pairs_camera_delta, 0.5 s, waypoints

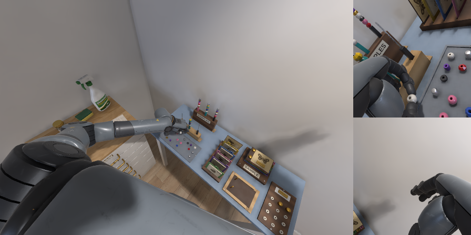R 542 33 222, 0 60 80, 37 -74 56, 96, tips 17 -13 122, 29 106 123, 6 107 125, -18 107 121. L 28 100 818, 0 59 81, -97 20 -15, 2, tips 17 -32 107, 25 -58 108, 6 -44 69, -13 -40 61. Base. Head 22 53. Camera 1571, 0 -60 -80

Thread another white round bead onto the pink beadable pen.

R: position x=+0 y=+0 z=+0 | L: position x=+5 y=-93 z=-55 rotation rx=-0.3 ry=+2.8 rz=+3.6 grip=-2 thumb thumb_x=+1 thumb_y=-4 thumb_z=-1 index index_x=+0 index_y=+3 index_z=-1 middle middle_x=+0 middle_y=-1 middle_z=-3 ring ring_x=+0 ring_y=-1 ring_z=-2 | base forward=+0 left=+0 turn_left=+0.0
